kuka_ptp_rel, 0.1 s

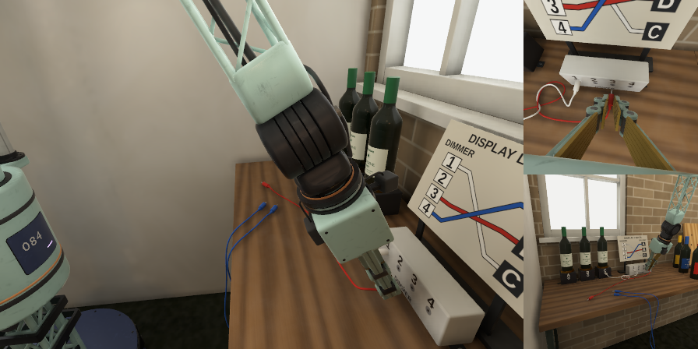R joints 21 51 98 -111 -14 -85, 948 -272 65, 47 6 -88, -1 -100 -8, 13. Torso joints 144. Camera 724 -607 466, 4 90 -44, 100 -7 -6

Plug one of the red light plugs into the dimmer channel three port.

PTP_REL {A1 0.03, A2 0.02, A3 -0.02, A4 0.03, A5 -0.01, A6 -0.05}
GRIP(0.0)
